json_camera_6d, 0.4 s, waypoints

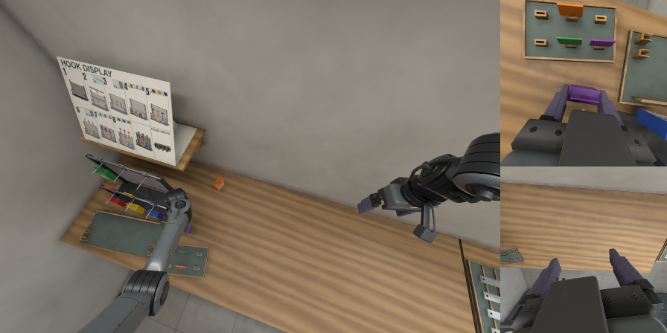R 363 119 526, 0 47 88, 100 6 -3, 94. L -325 293 913, -9 78 62, -97 -19 11, 56. Head 4 62. Camera 1005, 0 -47 -88
{"right": {"position": [0.363, 0.119, 0.526], "rotation": [0.068, -0.880, 0.470, 0.998, 0.060, -0.032], "gripper": 0.094}, "left": {"position": [-0.325, 0.293, 0.913], "rotation": [-0.205, 0.591, -0.780, -0.975, -0.195, 0.109], "gripper": 0.056}, "head": [0.068, 1.081]}

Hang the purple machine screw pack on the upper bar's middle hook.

{"right": {"position": [0.363, 0.119, 0.525], "rotation": [0.070, -0.880, 0.470, 0.998, 0.061, -0.033], "gripper": 0.094}, "left": {"position": [-0.328, 0.282, 0.888], "rotation": [-0.315, 0.592, -0.742, -0.945, -0.267, 0.188], "gripper": 0.053}, "head": [0.067, 1.081]}
